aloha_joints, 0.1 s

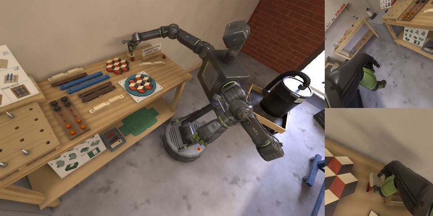R joints 101 52 -121 58 69 -70 88, 579 -565 82, 0 -1 -100, 27 -96 1, 17, tips 15 25 124, 15 69 125, 7 45 63, -10 43 56, -22 41 51. L joints 131 98 -91 126 84 -98 39, 335 429 282, 1 0 -100, -97 -26 -1, 29, tips 14 -16 124, 15 -77 125, 6 -43 74, -10 -41 66, -21 -39 59. Torso joints 419. Base. Camera 647 678 889, -23 -57 -79, -97 20 14
[2.290, 1.708, -1.582, 2.195, 1.461, -1.702, 0.685, 0.30, 0.014, -0.016, 0.124, 0.015, -0.077, 0.125, 0.006, -0.043, 0.074, -0.010, -0.041, 0.066, -0.021, -0.039, 0.059, 1.757, 0.900, -2.108, 1.004, 1.203, -1.217, 1.544, 0.18, 0.015, 0.025, 0.124, 0.015, 0.069, 0.125, 0.007, 0.045, 0.063, -0.010, 0.043, 0.056, -0.022, 0.041, 0.051, 0.419, 0.000, 0.000, 0.000]

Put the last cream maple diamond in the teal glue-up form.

[2.290, 1.708, -1.582, 2.195, 1.461, -1.702, 0.685, 0.30, 0.015, -0.015, 0.124, 0.015, -0.077, 0.125, 0.006, -0.044, 0.074, -0.010, -0.041, 0.065, -0.022, -0.040, 0.058, 1.756, 0.865, -2.075, 1.092, 1.173, -1.213, 1.547, 0.02, 0.015, 0.037, 0.122, 0.017, 0.057, 0.122, 0.007, 0.045, 0.063, -0.010, 0.043, 0.056, -0.021, 0.041, 0.052, 0.420, 0.000, 0.000, 0.000]
